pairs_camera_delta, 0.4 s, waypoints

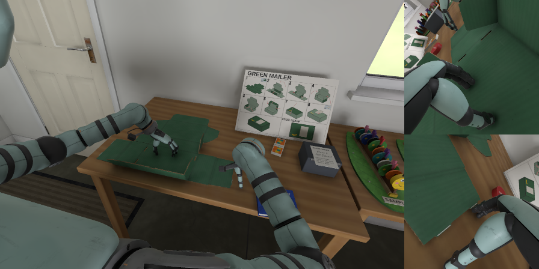R 137 155 732, 9 85 51, 3 -52 86, 81, tips 13 -11 103, 18 90 104, 3 90 105. L -154 79 822, -3 81 59, -100 -6 4, 56, tips 14 -4 104, 17 -72 105, 3 -74 105. Base. Camera 1323, 3 -81 -58

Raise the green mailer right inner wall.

R: position x=-7 y=+0 z=+4 rotation rx=-0.3 ry=-0.1 rz=+0.4 thumb thumb_x=+0 thumb_y=+1 thumb_z=+0 index index_x=+0 index_y=+0 index_z=+0 middle middle_x=+0 middle_y=+0 middle_z=+0 | L: position x=-3 y=+10 z=+8 rotation rx=-0.1 ry=-0.2 rz=+0.2 grip=+1 thumb thumb_x=-2 thumb_y=-1 thumb_z=+0 index index_x=+0 index_y=-1 index_z=+1 middle middle_x=+0 middle_y=-1 middle_z=+0 | base forward=+0 left=+0 turn_left=+0.0
